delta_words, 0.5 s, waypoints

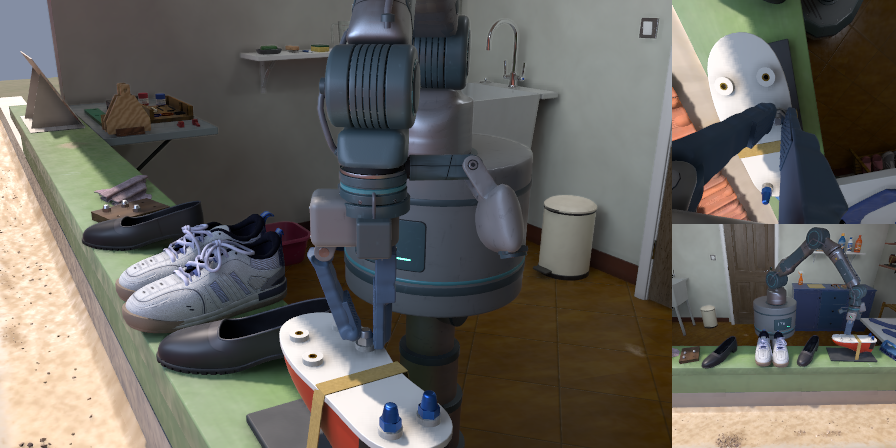R 34 327 608, 1 100 2, 100 -1 -4, 12. Base. Camera 470, 0 33 95, 100 1 0

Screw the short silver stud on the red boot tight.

R left 5 down 3 near 7 cw 62 tipleft 1 close 4 B500500500
